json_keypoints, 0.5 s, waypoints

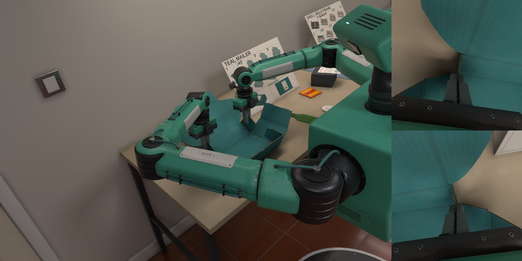R 629 -123 848, -2 1 -100, 1 -100 -1, 2. L 627 123 845, -2 0 -100, 0 -100 0, 2. Base. Camera -179 680 1543, 71 -46 -53, -62 -77 -17
{"right": {"points": [630.7, -124.5, 967.6, 628.7, -112.0, 847.7, 629.0, -134.4, 847.5]}, "left": {"points": [629.8, 122.3, 965.1, 627.0, 111.5, 845.1, 626.9, 133.8, 845.2]}, "base": [0.0, 0.0, 0.000]}

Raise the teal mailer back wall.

{"right": {"points": [543.6, -126.1, 950.4, 598.6, -113.7, 843.8, 598.7, -136.8, 843.7]}, "left": {"points": [542.9, 122.2, 948.5, 596.9, 112.6, 841.2, 596.7, 135.6, 841.5]}}
